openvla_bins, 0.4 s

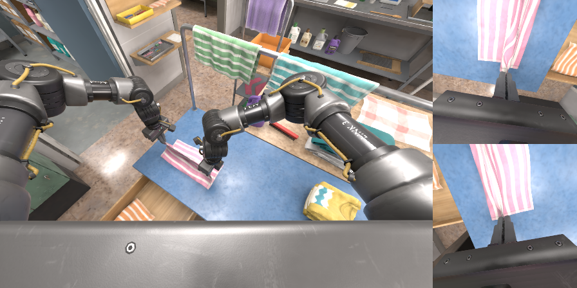R -29 105 702, -11 46 88, 55 -71 44, 2. L -255 -18 777, 0 53 85, -55 71 -44, 2. Base. Head 0 58. Camera 1626, 0 -53 -85

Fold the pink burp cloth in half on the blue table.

142 122 157 128 128 128 9 141 122 156 128 128 128 10 128 128 128 128 128
